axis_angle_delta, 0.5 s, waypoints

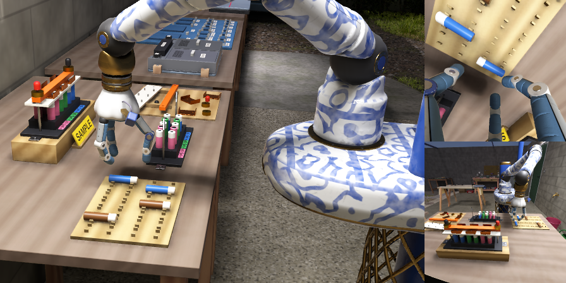R 538 58 71, 2 -3 -100, 100 3 2, 53, tips 0 -62 147, 18 10 147, -18 10 147. Base. Camera 269 1100 557, 6 -92 -39, -99 -9 5

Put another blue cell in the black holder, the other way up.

position: 0.2 0.7 -0.7; rotation: 0.31 0.45 -0.84 1.3; thumb: 0.0 -0.1 0.0; index: 0.0 0.0 0.0; middle: 0.0 0.0 0.0
base: 0.0 0.0 0.0
